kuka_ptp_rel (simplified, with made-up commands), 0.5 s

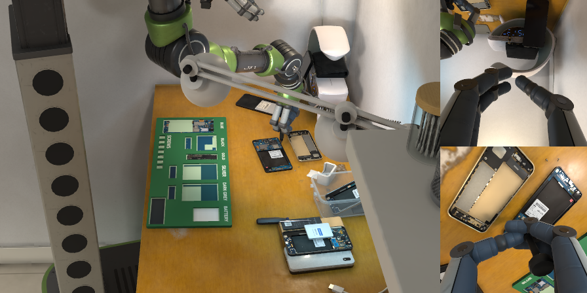R joints -25 5 68 11 -43 159, 461 -34 46, -11 -9 -99, -76 -63 15, 0, tips 0 4 125, 12 -1 128, -12 4 127. L joints -18 -31 128 -46 -57 -60, 438 165 302, 71 -29 -64, 35 94 -4, 4, tips 0 11 146, 12 -10 147, -12 -10 147. Torso joints 792. Base. Camera -116 -1398 1054, 23 78 -58, 96 -28 0

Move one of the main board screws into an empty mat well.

R: PTP_REL {A1 0.02, A2 -0.33, A3 1.17, A4 -0.17, A5 -0.82, A6 0.22}
L: GRIP(4.6)
